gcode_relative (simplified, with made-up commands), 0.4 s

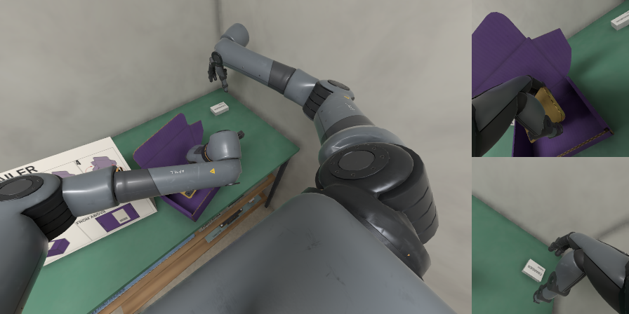R 721 -379 201, -2 0 -100, 100 0 -2, 87, tips 17 -5 124, 28 98 125, 6 99 124, -13 40 66. L 447 -136 103, 0 4 -100, -90 -44 -2, 48, tips 17 -12 124, 26 -78 124, 6 -75 124, -14 -43 56. Base. Head -35 55. Camera 109 -41 635, 47 -33 -82, -57 -82 0

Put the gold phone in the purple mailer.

T1 G91 G1 X0.0 Y0.0 Z0.0 A0.0 B0.0 C0.0 S86.9
T2 G91 G1 X9.1 Y3.3 Z-39.2 A9.1 B4.7 C-0.4 S33.1
